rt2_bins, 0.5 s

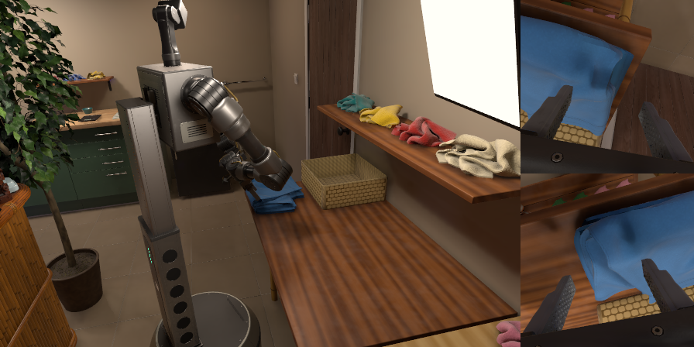R 344 -25 103, 49 -11 -87, 35 94 7, 75. L 431 200 105, 43 -23 -87, 36 93 -7, 75. Base. Camera -350 -1277 822, 46 79 -40, 85 -52 -6

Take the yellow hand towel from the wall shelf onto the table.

0 126 128 166 118 136 139 50 118 123 180 143 135 128 51 128 128 128
